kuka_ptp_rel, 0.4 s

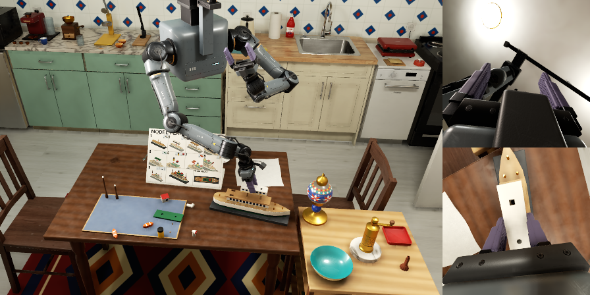R joints 38 6 -44 58 -51 -50 -132, 571 -10 162, 24 22 -95, 66 -75 0, 39. L joints 51 30 -71 116 44 36 -139, 384 -10 795, -12 -45 88, 78 50 37, 94. Torso joints 617. Base. Camera 1710 -924 1379, -70 44 -56, 53 85 1

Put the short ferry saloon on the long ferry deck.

R: PTP_REL {A1 -0.09, A2 0.05, A3 -0.64, A4 -0.55, A5 1.29, A6 1.00, A7 -0.70}
R: GRIP(0.0)
